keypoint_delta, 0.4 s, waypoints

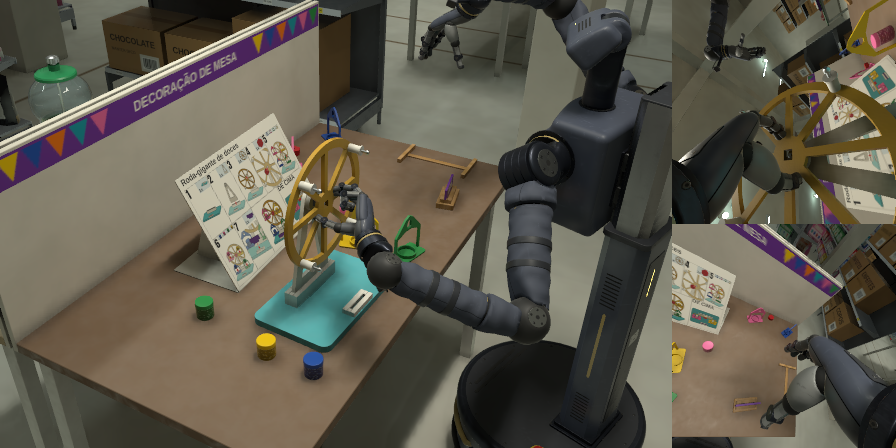R 265 617 1718, 1 100 -7, -70 5 71, 96, tips 15 -12 123, 21 106 124, 4 106 125, -13 107 122, -28 104 102. L -13 790 1303, -86 -5 52, -49 38 -78, 60, tips 17 -9 124, 20 -83 126, 10 -86 125, -10 -43 56, -22 -42 51. Base. Camera 1049, 0 54 84, 100 0 0

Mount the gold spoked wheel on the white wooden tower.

R500500500 L493498504508497513493509489t500480498i502508500m496510499r500500500l501500500
